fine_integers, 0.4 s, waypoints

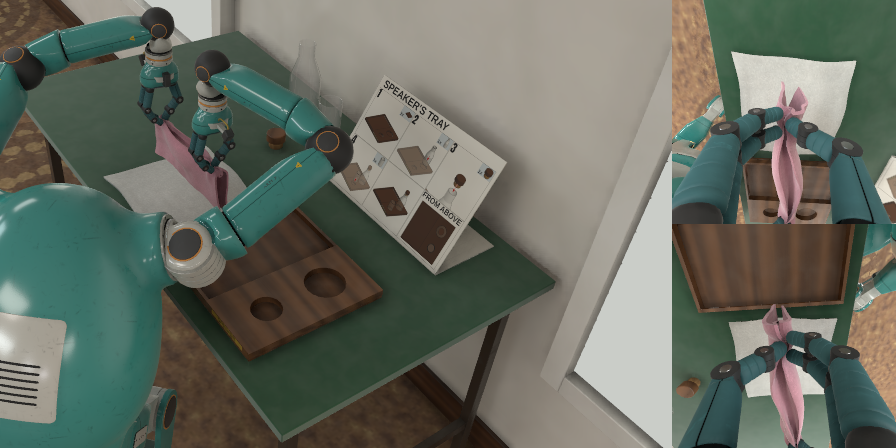R 389 -195 187, -1 1 -100, -69 72 1, 0, tips 0 -6 142, 12 11 145, -12 9 146. L 540 -32 186, -2 2 -100, 69 -72 -2, 2, tips 0 10 143, 12 -9 145, -12 -9 144. Base. Camera -968 -565 1208, 77 5 -64, 14 -99 9
38928,-19504,18710,11692,-29083,-200,0,0,-557,14217,1152,1058,14547,-1152,930,14552,54000,-3153,18560,-28934,-11670,140,189,0,1029,14261,1152,-883,14536,-1152,-857,14423,0,0,0

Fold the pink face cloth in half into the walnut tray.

38979,-19483,18697,11711,-29074,-224,13,0,1103,13296,1152,-594,13746,-1151,-642,13810,54038,-3145,18561,-28934,-11676,159,0,0,-757,13330,1151,796,13718,-1152,386,13859,-1474,-1360,3
